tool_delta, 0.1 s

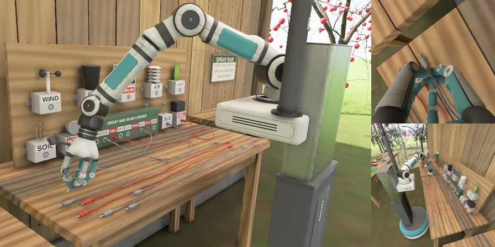R -330 461 948, -20 93 -29, 52 36 77, 8, tips 0 -11 141, 11 -3 146, 8 9 143, -8 9 142, -10 -2 145. Base. Camera 514, 1 25 97, 100 -6 0

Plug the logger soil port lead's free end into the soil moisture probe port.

R500500500500500500505t500515489i463511464m479475473r520475473l536511465 B500500500
